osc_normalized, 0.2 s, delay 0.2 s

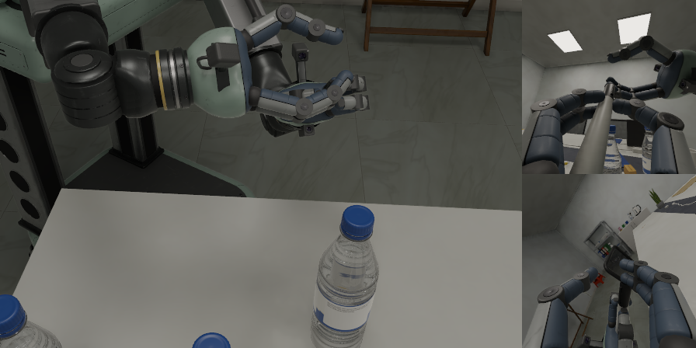R 631 -294 321, 74 67 4, 52 -54 -67, 31, tips 0 -24 146, 12 23 147, -12 24 147. L 621 -269 261, 52 -54 66, -73 -69 1, 9, tips 0 12 129, 12 -13 130, -12 -15 130. Camera 830 -766 624, -38 63 -68, 85 52 1

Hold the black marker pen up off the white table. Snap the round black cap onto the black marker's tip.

[0.012, -0.019, 0.017, 0.000, 0.000, 0.000, 0.55, 0.000, 0.000, 0.000, 0.000, 0.000, 0.000, 0.000, 0.000, -0.007, 0.000, 0.000, 0.000, 0.000, 0.000, 0.000, 1.00, 0.000, 0.000, 0.000, 0.000, 0.000, 0.000, 0.000, 0.000, 0.000]
